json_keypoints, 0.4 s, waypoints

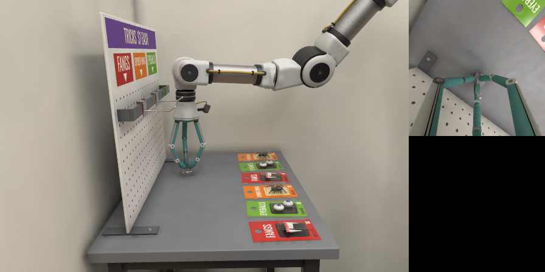R 589 -462 851, 5 -2 -100, 14 99 -1, 12, tips 0 -14 198, 10 6 199, -10 6 198. Base. Camera 808 487 1192, -28 -93 -25, -95 30 -5
{"arm": {"points": [583.0, -460.3, 970.4, 586.6, -477.9, 850.7, 591.1, -446.6, 850.4], "thumb": [0.0, -13.6, 198.4], "index": [10.2, 5.9, 198.6], "middle": [-9.6, 5.7, 198.4]}, "base": [0.0, 0.0, 0.000]}

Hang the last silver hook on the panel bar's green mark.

{"arm": {"points": [582.8, -460.8, 968.3, 586.5, -478.0, 848.6, 590.9, -447.2, 848.3], "thumb": [0.0, -11.3, 199.3], "index": [9.1, 5.5, 199.1], "middle": [-9.3, 5.3, 199.2]}, "base": [0.1, 0.2, 0.000]}
